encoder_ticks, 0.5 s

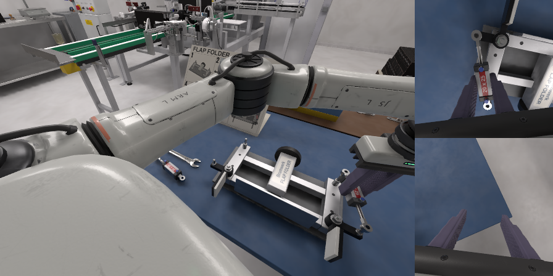R joints 88 80 -76 127 -101 85 63, 436 -349 143, 38 -3 -92, -28 -96 -8, 70. L joints 94 0 -91 61 -91 91 -84, 543 -17 99, 7 5 -100, -58 82 0, 25. Torso joints 355. Base. Camera 127 61 481, 50 54 -67, 73 -68 0
3045,2962,1179,3490,899,3016,2768,70,3118,2048,1009,2737,1013,3088,1090,25,355,0,0,2048

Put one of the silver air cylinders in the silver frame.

3045,2962,1179,3491,899,3016,2768,70,3114,2049,1008,2737,1011,3085,1089,0,356,0,0,2048
